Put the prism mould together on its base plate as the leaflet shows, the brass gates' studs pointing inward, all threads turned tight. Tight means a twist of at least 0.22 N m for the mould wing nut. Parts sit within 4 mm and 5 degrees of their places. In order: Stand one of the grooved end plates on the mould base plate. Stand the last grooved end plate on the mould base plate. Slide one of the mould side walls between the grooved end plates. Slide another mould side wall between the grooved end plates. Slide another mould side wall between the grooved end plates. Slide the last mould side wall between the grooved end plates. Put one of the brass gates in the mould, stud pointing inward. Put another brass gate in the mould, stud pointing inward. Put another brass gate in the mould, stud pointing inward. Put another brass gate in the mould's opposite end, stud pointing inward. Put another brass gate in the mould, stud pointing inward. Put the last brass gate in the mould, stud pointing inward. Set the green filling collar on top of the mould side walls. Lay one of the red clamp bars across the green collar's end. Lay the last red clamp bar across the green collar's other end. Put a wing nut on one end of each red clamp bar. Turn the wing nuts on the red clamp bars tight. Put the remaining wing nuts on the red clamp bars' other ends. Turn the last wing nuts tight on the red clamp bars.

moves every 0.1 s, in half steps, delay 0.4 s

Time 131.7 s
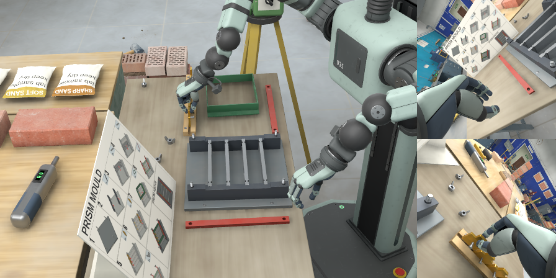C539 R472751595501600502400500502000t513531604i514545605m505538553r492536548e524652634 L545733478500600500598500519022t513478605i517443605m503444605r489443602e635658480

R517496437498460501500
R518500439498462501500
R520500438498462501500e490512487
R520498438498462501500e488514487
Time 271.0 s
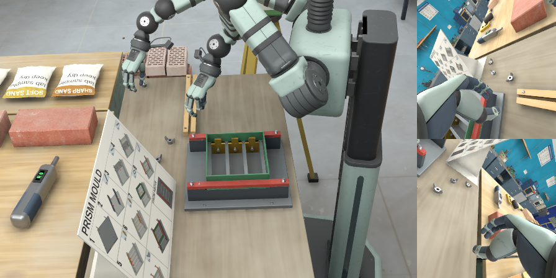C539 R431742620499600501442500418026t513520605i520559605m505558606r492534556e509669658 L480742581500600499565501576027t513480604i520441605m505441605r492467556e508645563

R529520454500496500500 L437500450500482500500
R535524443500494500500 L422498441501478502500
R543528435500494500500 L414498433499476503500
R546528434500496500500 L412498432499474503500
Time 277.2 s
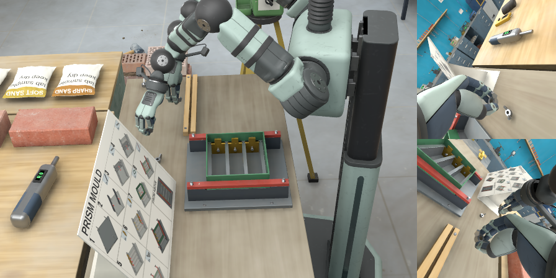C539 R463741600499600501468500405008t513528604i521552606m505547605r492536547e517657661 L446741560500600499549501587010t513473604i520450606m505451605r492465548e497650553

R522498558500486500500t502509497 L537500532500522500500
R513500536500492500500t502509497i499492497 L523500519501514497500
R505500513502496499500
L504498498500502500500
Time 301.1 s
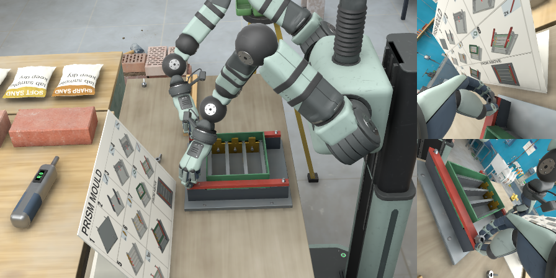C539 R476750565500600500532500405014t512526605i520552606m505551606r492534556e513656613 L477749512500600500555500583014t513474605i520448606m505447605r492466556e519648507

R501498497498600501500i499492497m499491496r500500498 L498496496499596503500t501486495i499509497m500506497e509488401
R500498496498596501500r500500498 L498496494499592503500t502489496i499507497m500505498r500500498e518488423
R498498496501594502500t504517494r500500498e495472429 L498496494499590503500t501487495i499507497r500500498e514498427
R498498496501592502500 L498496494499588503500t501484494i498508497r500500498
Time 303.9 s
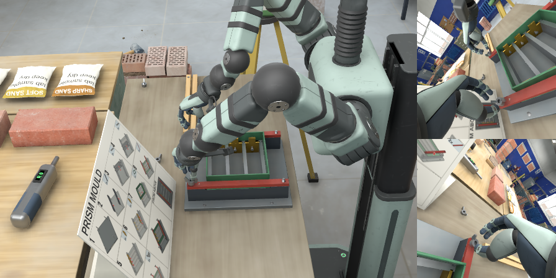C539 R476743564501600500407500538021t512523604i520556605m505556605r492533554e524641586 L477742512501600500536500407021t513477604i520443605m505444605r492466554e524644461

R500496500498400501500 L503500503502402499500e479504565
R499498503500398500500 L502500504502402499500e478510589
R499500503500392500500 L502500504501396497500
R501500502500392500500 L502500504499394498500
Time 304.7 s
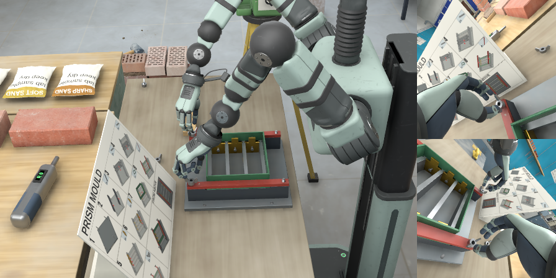C539 R476743565501600500456501410023t513522605i520557605m505557605r492534555e525646620 L477742512501600500596499526022t513478604i520443606m505444605r492466555e526638489

L504500498499476498500
R506498500500496500500
hold
hold
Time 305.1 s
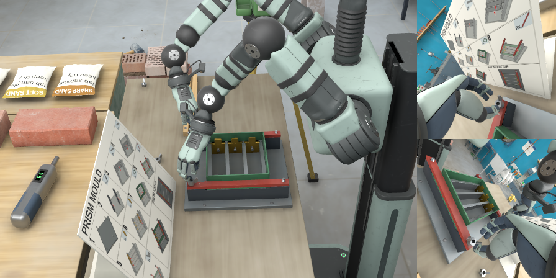C539 R475743565499600500538500407023t513522605i520557605m505557605r492534555e516652613 L477742512500600500545500589022t513478604i520443606m505444605r492466555e523644506

hold
hold
R501500497 L499500498
R501500497
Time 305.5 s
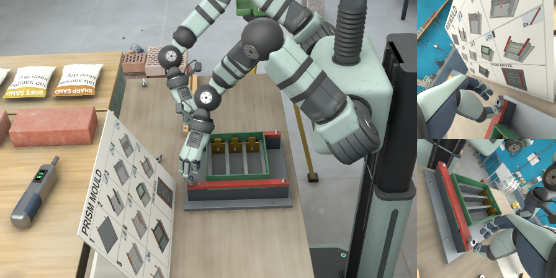C539 R476743565500600499542500409023t513522605i520557605m505557605r492534555e515653612 L477742512500600500542500591022t513478604i520443606m505444605r492466555e522645508

hold
R501498497
hold
hold
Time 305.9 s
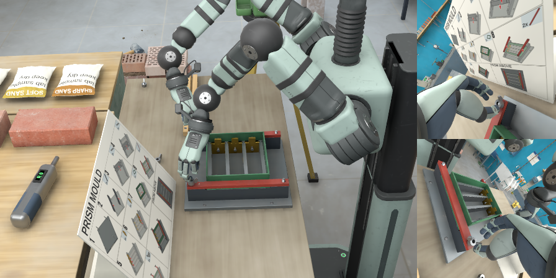C539 R476743565500600500542500409023t513522605i520557605m505557605r492534555e515653612 L477742512500600500542500591022t513478604i520443606m505444605r492466555e522645508

R504514498t500501500m500499500 L504514498500498500500t499499500i500502499
R504526498t500502500i500499500m500498500 L504530498500496500500t500495499i500504499m500502500r500500499
R504532498 L502534499500494500500t500501501i500501500m500499501r500500501
R502530499500502500500t500503500m500498500 L502530499501498502500t500496499i500502500m500501500r500500499
R502518499500516500500t500505500i500496500m500495500 L504518498501514502500t500501501i500499501r500500501
R504506498500532500500t500506500i500495500m500495500 L504506498500530500500t500497500i500503500m500504500
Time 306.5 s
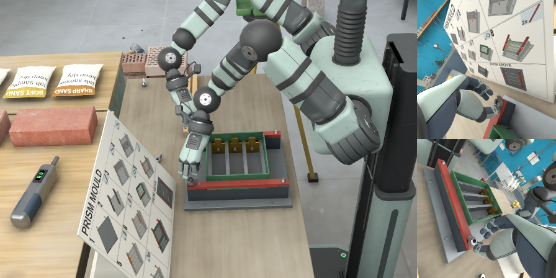C539 R476745565500600500541500409022t513522605i520557605m505556605r492534555e514654611 L477744512500600500541500591021t513478604i520444605m505444605r492466555e521646508

R504498498501540502500t500502500i500495500m500494500 L504498498500538500500t500497500i500504500
R504496498501544502500t500503499i500499500m500499499 L504498498501544502500t500496500i500506500m501504500
R502498499500566500500t502510497i499498499m500496498r500500499 L502498499501566502500t500496500i500503500m501499500
R502498499500590500500t502516494i499496498m499493496r500500497 L502498499501590502500t500499499m500501499e505476444
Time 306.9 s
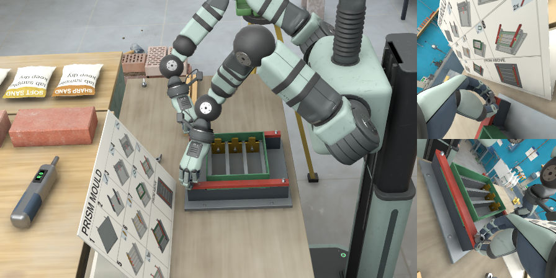C539 R475750565500600500534500406015t513526605i520554605m505553606r492534555e512657611 L477750512500600500546500589018t513475604i520446605m505445605r492466555e518650510

R502498499500602500500t502510497i499498499m499495498 L502496499501600502500t500491497i499505498m500504498r500500498
R501498497500604500500t503511497i500497499m499494497 L501496497501602502500t501488496i499507497m499507498
R500496496500598500500t503512496i500495499m500493497r500500498 L500496496499598503500t501490497m500505498r500500497e503490395
R502496495501594502500t503515495i499495498m500492496r500500498 L500496496499594503500t501489496m500505498e510490414
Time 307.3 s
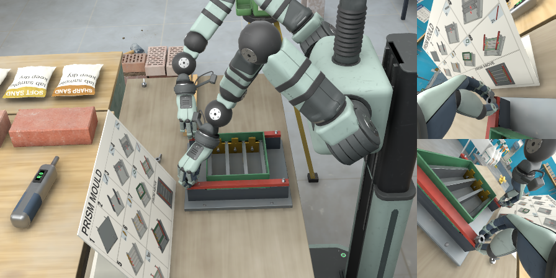C539 R476750565500600500492500400013t512526605i520552605m506552606r492534555e517654617 L477750512500600500578500562014t513473605i520448606m506447605r492466556e521646506

R502498495501590502500t504518494i499494498m500492496r500500498e497474434 L498496496499588503500t500487496i499507498m500505498r500500498e509500412
R502498495500588500500t505520493m499491496r500500498 L498496494499588503500t500485495i499508498r500500498
R502498495500588500500i499494498r500500498e486492408 L498496494499588503500t500483494i499509497m499506497r500500498
R501500493500594500500r500501498e477508408 L498498494499594503500r500500498
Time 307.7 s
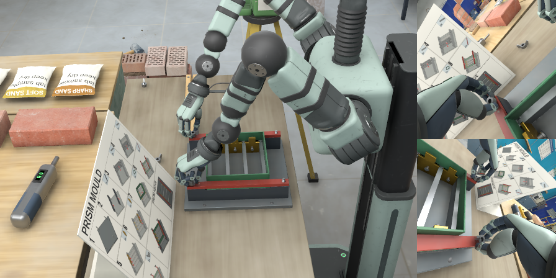C539 R476750565501600500433501426012t512527605i520551605m505552605r492534552e522648617 L477750512501600500600499502012t514473604i520449605m505449605r492466554e521641486

R500500494500598500500r500501498e481514395 L498498496498598501500t500482494i498510497m500506498r500500498
R500500496501604502500 L498498496498602501500m500505499r500500498
R500500496503606501500e484530403 L498500496500604500500t499483494i497511496r500499498
R500500496502606499500t506519493r500501499 L499500498497606499500
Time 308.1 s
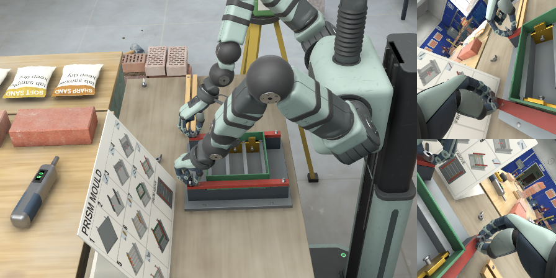C539 R476750565501600500400501490011t511528604i519551605m505551605r492534549e521643602 L477750513500600500576500435009t514472604i521449605m505451604r492466551e522644467

R498500496500608500500 L500502500496608500500
R501500497500606500500 L502502499497606499500
R500500496500596500500t504512496i500496499m500494498 L504502498497594499500t499490496i499508497m500504498r500499499
R500500496499564498500t501503500i500499500m500499500 L504502498497564499500t500498499i500502499m500501499r500500499
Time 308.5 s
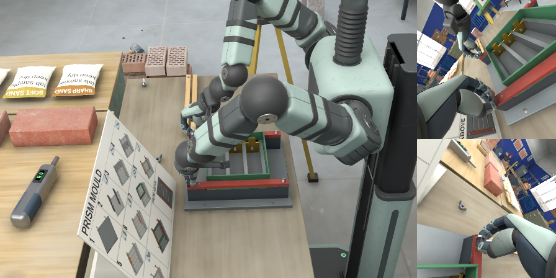C539 R476750565500600500421500561010t511528604i519551605m505551605r492535548e518647581 L477750512500600501511501401009t515470604i520448606m505450605r492466548e519651460

R500496496500528500500t500499500i500501500m500501500 L503498497497528499500t501500500i500499500m500499500r500501500
R503484497500494500500 L503484497497494499500t501500500r500501501
R503472497500472500500t501499500i500501500 L503472497497472499500t500501500i500499500m500499500r500500501
R504462498499462498500t500499500i500501500m500500499 L504462498497462499500
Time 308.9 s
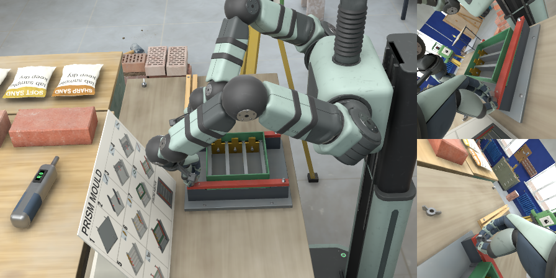C539 R476750565500600500479500598010t511529604i520551605m505551605r492536547e514656570 L477750513500600501444501417009t514471604i520448606m504450605r492465548e510656470

R504466500499454498500t500495500i500504500m500503499r500499501 L504466500499454498500t500504500i499497500m500497500
R503482501500430500500t501495500i500504500m500504500r500499504 L503480501500430500500t499505500i499496499m500496500r500500503
R501496502500406500500r500499505 L501492502500406500500i500497499m501496500r500501505
R502498504500394500500r500500505 L501496502502394499500t498503500i500499499
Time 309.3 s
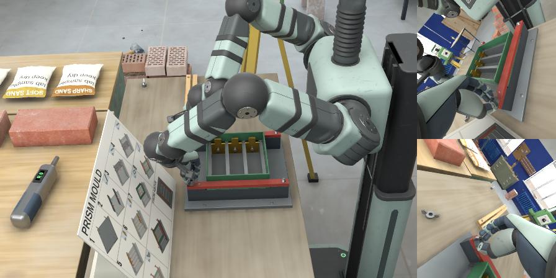C539 R475746565500600500472500596013t511527604i520552605m505552605r492536547e516654570 L477746512500600500450500413012t515472604i521446606m504448605r492466548e511655470

R503498503498394501500r500499505 L503496501502394499500i500501500r500500504
R502498504498394501500 L501498502500396500500
R500498504498394501500e509494622 L500498504500396500500r500500502
R500498504500396500500e520494606 L500498506502398499500
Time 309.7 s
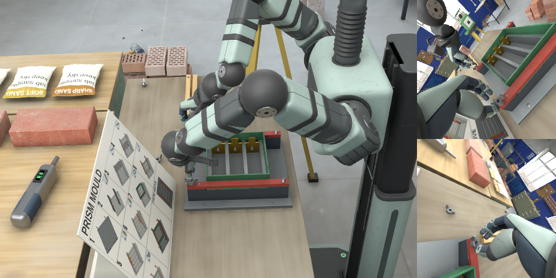C539 R475743564501600501425500566021t512522604i520556605m505556605r492535551e521645577 L477743512500600500504500400021t514477604i520443605m505444605r492466552e519648463

R500498504500398500500e525494578 L502498506502400499500e507474564
R501496502498400501500e514508572 L503498503502402499500e493490561
R500496500498400501500 L503498501502404499500e478504563
R498498501500400500500 L502500504502402499500e474508589
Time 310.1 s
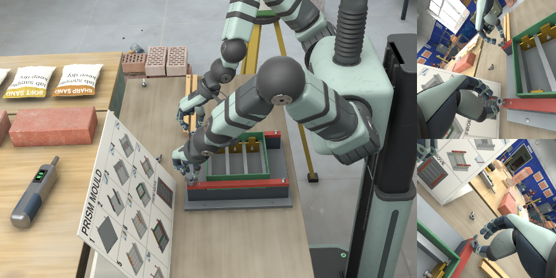C539 R476743564501600500400501495022t512522604i520556605m505556605r492534555e524641598 L477743512501600500572499431021t513477604i520444605m505444605r492466555e527642463

R499500503500396500500 L502500506501398497500
R499500503500392500500 L502500504499394498500
R503500501500394500500 L503502501499394498500
R504500498500394500500 L502502499500394500500
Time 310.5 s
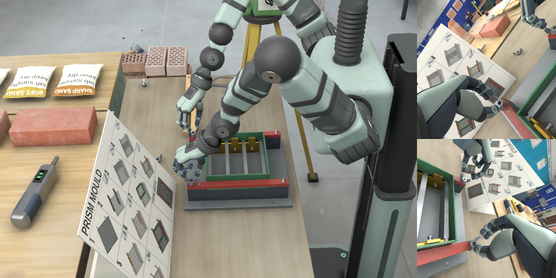C539 R476743564500600500423500436022t512522604i520556605m505556605r492534555e527642615 L477743512501600500599499486021t513477604i520444605m505444605r492466555e526638475

R503498497500398500500 L503502497500400500500
R502498495500432500500 L504500498500434500500
L504500498500472500500
R506498500500496500500
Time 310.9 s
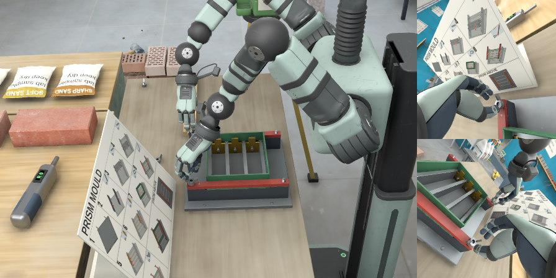C539 R476743565500600500499500400022t512522604i520556605m505556605r492534555e521649618 L477743512500600500575500567021t513477604i520444605m505444605r492466555e524641498

hold
hold
R499500498
hold
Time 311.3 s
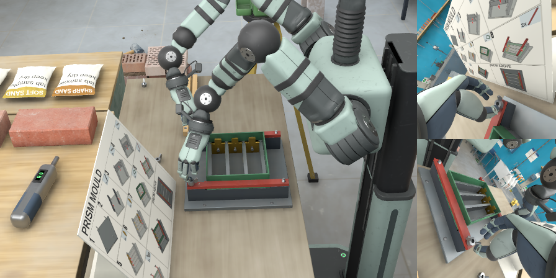C539 R475743565500600500538500408022t512522604i520556605m505556605r492534555e515653612 L477743512500600500543500590021t513477604i520444605m505444605r492466555e521646507

R501506497t501500500 L501506497502498499500t500499500
R504520498500496500500 L502518499502494499500t500494499i500502500m500502500r500500499
R504530498500492500500t500501500i500499500m500499500 L502528499500490500500t500501500i500499500m500499500r500500501
R501532497500492500500t500505499m500498500 L502534499500488500500t500496499i500502499m500502499r499500500
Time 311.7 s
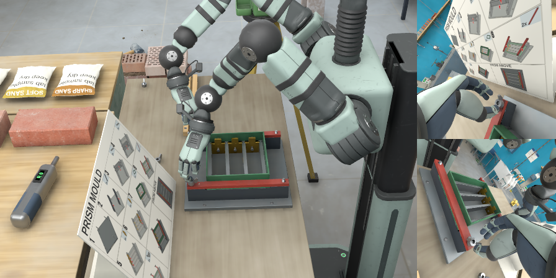C539 R476743565500600500538500408022t512522604i520556605m505556605r492534555e515653612 L477743512500600500543500590021t513477604i520444605m505444605r492466555e521646507

R499526498500500500500t500501500i500501500m500499500 L502528499500498500500t500502500i500501500m500500501r500500501
R502514499500520500500t500503500i500498500m500497500 L502512499500518500500t500498501i500503501m500504501
R504502500501534502500t500503500i500497500m500496500 L504500498500534500500t500498501i500503501
R504496500501540502500t500504500m500496500 L506496498501540502500i500505500m500505500
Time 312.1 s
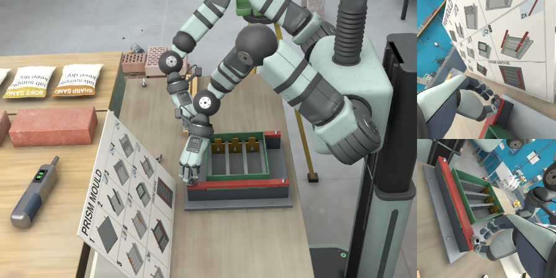C539 R476747565500600500542500409021t513522604i520556605m505556605r492534555e513655611 L477747512500600500538500592019t513475604i520444605m505444605r492466555e519648508

R504498498500554500500t500504500i500497500m500495500 L504498498501552502500t500495500i500506499m500501499e504484472
R501498497500578500500t500499500i500496500m501500500 L502500499501576502500t500498499i500502499m500503498
R502498499500596500500 L500498500501596502500t500492497i499505498m500505498r500500498
R502498499500602500500i500496500m500500499e528478521 L502496499499604503500t501487495i499507497m499507497
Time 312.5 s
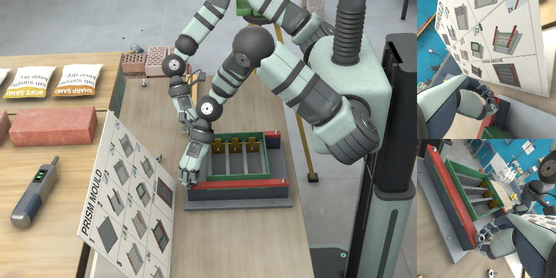C539 R475750565500600500530500405016t513525604i520554605m505553605r492534555e513656612 L476750512500600500548500588016t513474604i520446606m505446606r492466556e518649508

R502498499500602500500t502508498i500499499m499494498 L501496497499602503500i499507498m499506498r500500497
R499498498500598500500t502515496i499497499m499490497r500500498 L498496496499596503500t501487496i499507498e508488397
R501500497501594502500t503521493i499494498m499487495 L498496496499592503500t501485495i499508497m500507497r500500498e518488422
R501498497501590502500m499489495r500500497e496476426 L498494494499590503500t500483494i499508497r500500498e514496429
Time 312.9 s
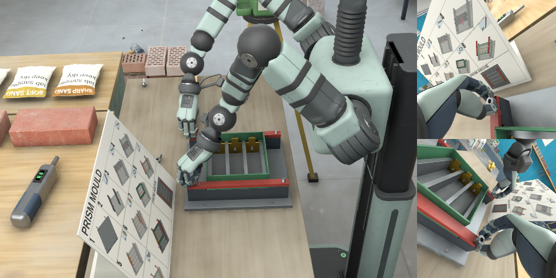C539 R476750565500600500468500405016t511524605i520550605m506554606r492534555e519652618 L477750512501600500591499542012t513473604i520448605m506448605r492466555e520644499

R501498497500588500500i499494498e492482412 L498496494499588503500t500482493i499508497r500500498
R500500496500590500500r500500498e482500412 L496496495499590503500r500500498
R500500496500594500500i499493497r500500498e474516416 L498498494500592500500m500505498r500500498
R500500496500598500500m500491496r500500498 L497498497498596501500i498509497r500500498
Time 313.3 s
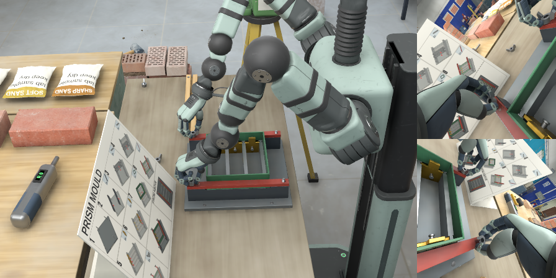C539 R476750565500600501414500449012t511526604i520550605m505551606r492534553e522646613 L477750512501600500596499473010t514472604i520450605m505450605r492466552e522641480

R499500498500602500500e486520391 L497498499498602501500
R501500497500606500500i499495498r500500498 L499498498498606501500
R501500497500606500500 L499500498498606501500t498484494r500499499
R501500497500606500500 L500500500498606501500
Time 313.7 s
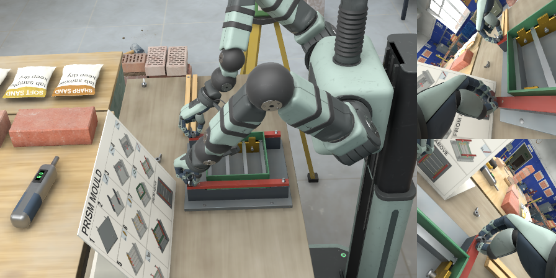C539 R476750565501600500401501513010t511527604i520549604m505550605r492534551e519645596 L477750512501600500559500419009t515471604i520448605m505450604r492466550e522646464

R501500497500608500500t505518494r500501499 L502500499497608499500
R503500497499590498500t502509497i499497499m500495498 L502500499497588499500t499492498i499506499m500503499
R503500497499554498500t500499500i500499500m500499500r500500501 L504500498496554500500t501500500i500499500m500501500r500501500
R503492497499518498500i500501500m500499500r500499501 L504492498496518500500t501501500m500499500
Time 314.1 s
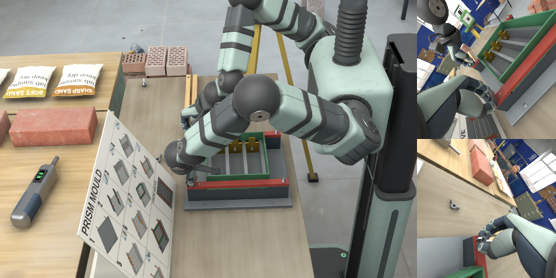C539 R476750565500600500437500578010t510528604i520549604m505551605r492534549e517650577 L477750513500600501487501401009t515471604i520448605m505450605r492466548e516652464

R503480497499486498500t501499500m500500499 L503480497497486499500
R503470497500468500500t501499500m500500499 L503468497500468500500t500501500i500500499
R505464496500462500500t500499500i500501500m500500499 L504462498500462500500t500502500m500500499
R504470500500446500500t500496500i500504500m500504500 L504470500499446498500t500504500i500497500m500497500
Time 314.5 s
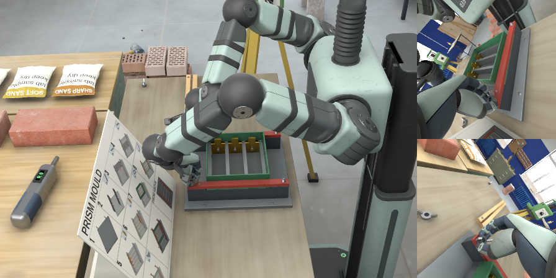C539 R475750565500600500485500599012t510527604i520550605m506552606r492534549e514657569 L477750513500600501439500421011t515471604i520446606m505449605r492466548e509657473

R502486504499420498500t501496500i500505500r500500503 L501484502499420498500t499504500i500497500m500496500r500500503
R502496504499402498500t502497500r500500504 L501494502500402500500t498504500r500500504
R502498504498396501500i500503501r500500504 L501498502500398500500m500498500r500500506
R503498503498396501500i500502501r500500504 L501498502502396499500
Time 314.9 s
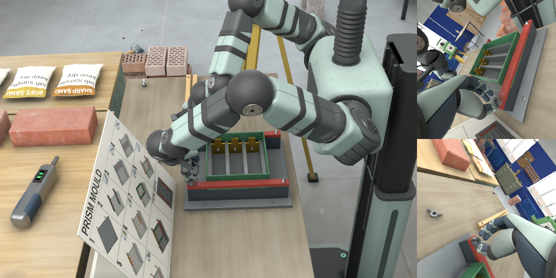C539 R476745564500600500467500594013t510526604i520550604m506553605r492534549e517652571 L477744512500600500455500411013t515472604i520446605m505448605r492466548e513652469

R502498504498396501500 L502496504502394499500r500500503
R499500503500396500500e512496618 L502496504500396500500
R500500504500396500500e522494597 L500496506500400500500e516468560
R500498504498400501500e523496573 L502498506503402501500e503478566
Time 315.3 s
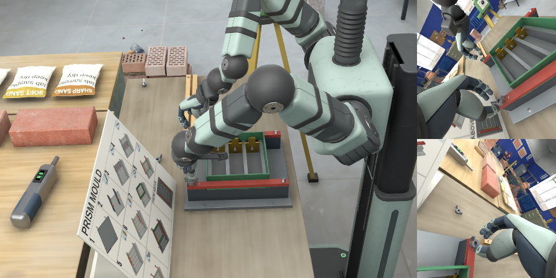C539 R476743564501600500411500545021t512522604i520556605m506556605r492533553e522643583 L477743512501600500529499404021t514477604i520443605m505444605r492466553e522646462

R501494502498402501500 L503500503503404501500e489492563
R500496500500400500500 L503500503502404499500e476508568
R498500501500396500500 L502500504501400497500e478510595
R499500503498396501500 L500500504501396497500
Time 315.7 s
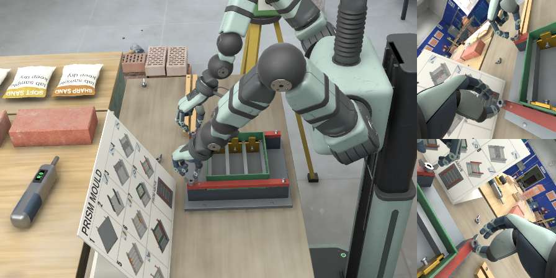C539 R476744565501600501402501480022t512522604i520556605m506556605r492533555e525640604 L477743512501600500582499443021t513477604i520443605m505444605r492466555e528639469

R501500502498394501500 L502500504499394498500
R503498501500392500500 L504502500499392498500
R503498497502394499500 L504502498500394500500
R502500495500408500500 L501502497502408499500
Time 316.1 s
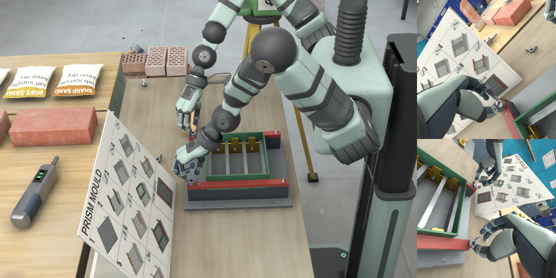C539 R476743565500600500448501414022t512522604i520556605m506556605r492533555e526645619 L477743512501600500598499520021t513477604i520443605m505444605r492466555e525638484

R503500497500444500500 L503500497502444499500
L504500498
hold
L504498500
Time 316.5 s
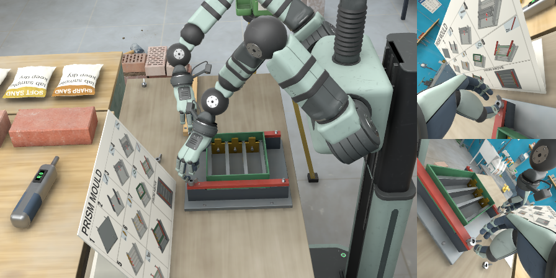C539 R475743565500600500523500403022t512522604i520556605m506556605r492533555e518651616 L477742512499600500556500583021t513477604i520443605m505444605r492466555e523643505

hold
R499500498500500500500 Lt499501500
R501510497500492500500 L501510497500496500500t499499500
R503524497500480500500i500499500 L503524497500488500500t499501500
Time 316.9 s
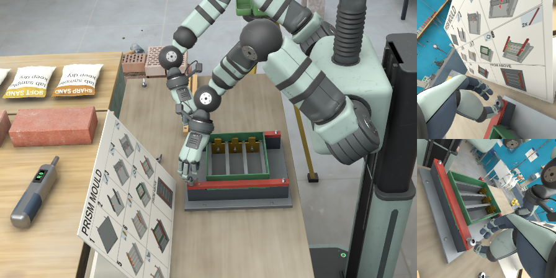C539 R476743565500600500538500407022t512522604i520556605m506556605r492533555e515653612 L477743512500600500542500591021t513477604i520443605m505444605r492466555e522645508

R504532498500474500500t501501500m500499500 L503532497500484500500
R502532499500474500500t501506499i500497499m500497499r500500499 L501534497500484500500t501495499i499503499m500503499
R502522499500492500500t500501501i500498500m500498500r500501500 L502524499500500500500t500499500i500501500m500501500
R503508497500520500500t500503501i500495500m500496500 L503508501500522500500t500497501i500503501m500504501
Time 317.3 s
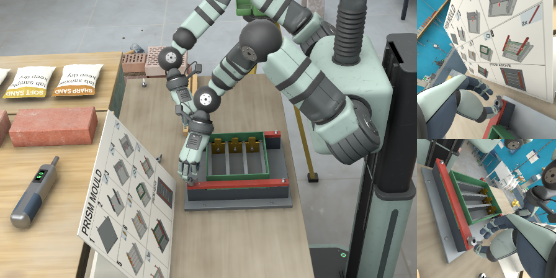C539 R476744565500600500542500409022t512522604i520556605m506556605r492533555e515654612 L477744512500600500540500592021t513477604i520443605m505444605r492466555e521646508

R506500498501536502500t500502501i500501501m500496501r500500501 L504498500500536500500i500503501
R504496500501540502500t500505500i500502500m500496500 L506496500501542502500t500497500i500504500m500504500
R503498501500560500500t500502500i500500499 L504498498501560502500t500495500i500506500m500500499
R501500497500588500500t501508497i499494498m500497498r500500499 L500498500501586502500t500495500i500502499e507474454
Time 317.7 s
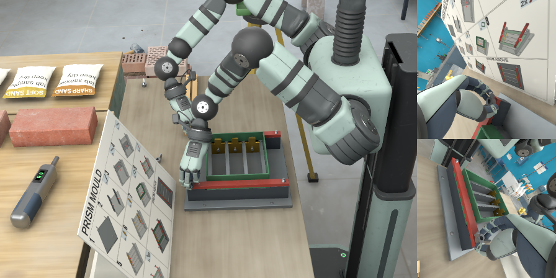C539 R475750565500600500551499414017t513525604i520554605m506554605r492534555e511658608 L476750512500600500536500593018t513476604i520445605m505445605r492466555e517651510

R500498500500606500500t502513495i499491498m499494497r500500497 L500498500501600502500t500499499i500502499m500502499
R501498497500610500500t503517494i499491498m499492496 L501498497501604502500t501492497i499506498m500506499r500500499
R501498497500606500500 L501498497499602503500t502486494i498510497m500509497r500500498e501484398
R501498497500600500500t503518494m499491496r500500498 L500496496499598503500t502482493i498511496m500509496e510486409
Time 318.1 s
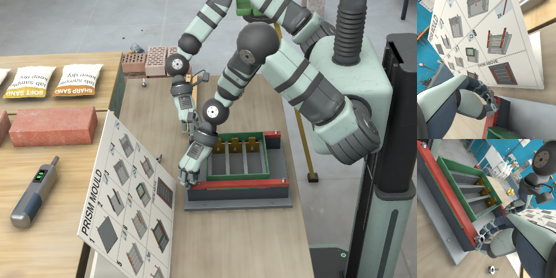C539 R476750565500600500513500401015t512526605i520554605m506552606r492534556e514656614 L477750512500600500570500572014t513474605i520447606m505447605r492466555e520647507

R500498496501594502500t504518494r500500498 L498496496499592503500m500508497r500500498e517488430
R500498496501592502500m499492497r500500498e497474430 L498494496499588503500t500482494i499509497r500500498e508500425
R500498496500590500500r500500498 L498494494499586503500r500500498
R500500496500592500500e482492408 L498496494501588502500r500500498
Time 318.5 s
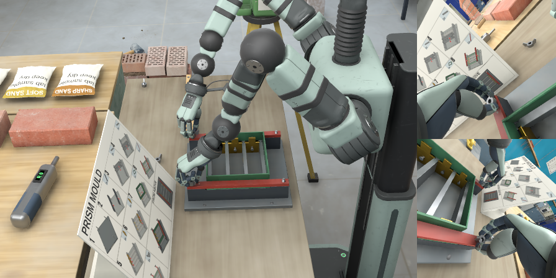C539 R476751565501600500440501420011t511527604i520550605m505551605r492534553e521650619 L477750512501600500600499505012t513473604i520448605m505449605r492466554e521642490

R500500496501594502500i498493498r500500498e472514414 L498498494501592502500
R500500496501600502500e475520402 L498498496498596501500t499483493r500500498
R498500496500606500500 L499500498496604502500
R498500496502612499500i499493497r500501499 L499500498498608501500t498484494r500500498
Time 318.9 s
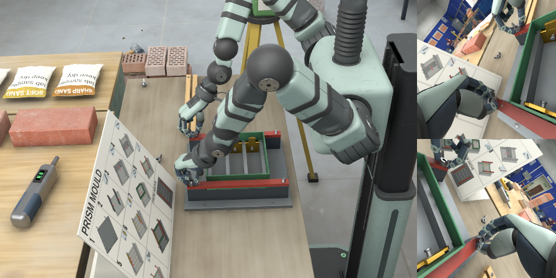C539 R476750565501600500403501475011t511527604i520550605m505550605r492534550e522644606 L477750512501600500583499444010t515472604i520449605m505450605r492466551e523642473

R501500497502612499500 L499500498498608501500
R501500497500614500500 L502500499497610499500
R501500497500610500500t505517494i499494498m500494497r500501499 L502500499496608500500t497486495r500499499
R503500497500588500500t503508498i499497499m500497499 L504502498497586499500t499493498i499505499m500504499
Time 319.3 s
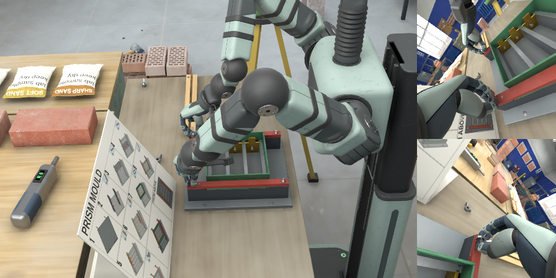C539 R476750565500600500411501547010t511527604i519549605m504550605r492534549e518647586 L477750513500600500525500403009t515471604i520448605m505450605r492466549e519648463

R502500495499552498500t500499500i500501500m500499500r500499500 L504500498497550499500t501500500i500499500m500501500r500500501
R502492495499514498500m500500499r500499501 L503492497497512499500t501501500m500499500r500501501
R503480497500484500500t500499500m500500499 L503480497497484499500
R503468497500466500500t500499500i500501500m500500499 L506468498497468499500t500501499i500500499m500500499
